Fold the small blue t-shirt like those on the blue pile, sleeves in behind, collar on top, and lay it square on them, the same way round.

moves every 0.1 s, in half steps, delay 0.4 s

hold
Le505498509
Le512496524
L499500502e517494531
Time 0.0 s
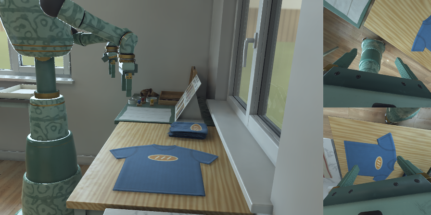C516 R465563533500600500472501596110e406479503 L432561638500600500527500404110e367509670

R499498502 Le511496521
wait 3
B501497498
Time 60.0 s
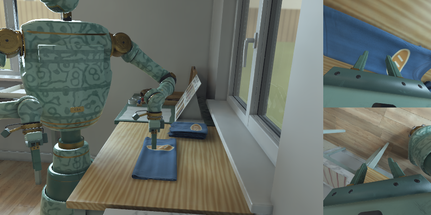C516 R394621472518594471451534580061e312572490 L496625540502600493494507600051e510560614

hold
L500498500
L500500500
L502506501
L502516501
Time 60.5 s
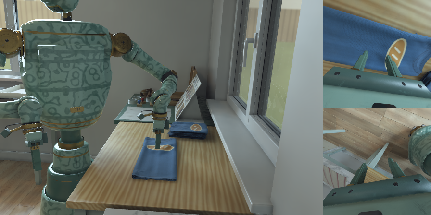C516 R394621472518594471451534580061e312572490 L501626545499600500506500600051e512558615

L503522500
L503526500501500498500
L503526500
L504526501
L504524501498500499500
L502520501
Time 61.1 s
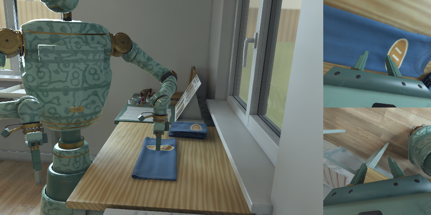C516 R394621472518594471451534580061e312572490 L501628544499600500506500600051e511559615

L502510501
hold
hold
hold
L500500500
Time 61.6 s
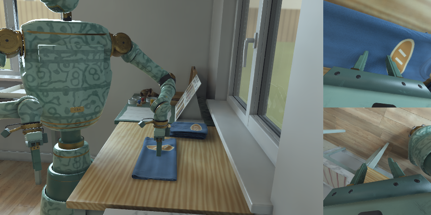C516 R394621472518594471451534580061e312572490 L502635545500600500506500600051e509562614

L500502500
L500504500
L500506500
L500506500
L500506500
L500504500500500500497
L499504502500500500509
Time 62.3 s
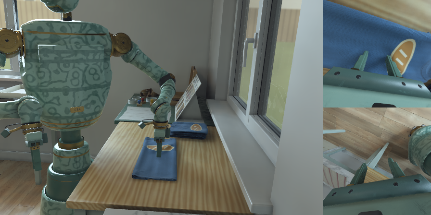C516 R394621472518594471451534580061e312572490 L503636544500600500506500600051e509562614

L499506502
L499506502
hold
hold
L500506500500500500495
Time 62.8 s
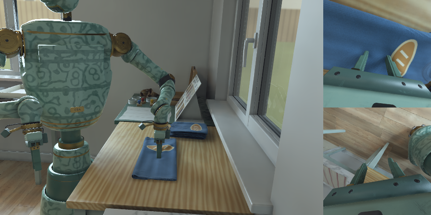C516 R394621472518594471451534580061e312572490 L503637544501600500506500600049e509563614

hold
L499504502
hold
L499504502499500502495
hold
hold
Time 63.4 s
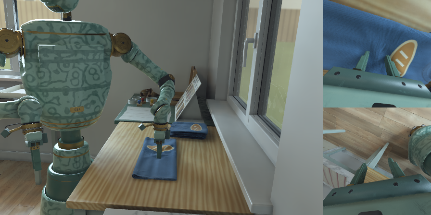C516 R394621472518594471451534580061e312572490 L503638544501600500506500600045e508563614

hold
L499504502502500501495
hold
L498506499500500500497
hold
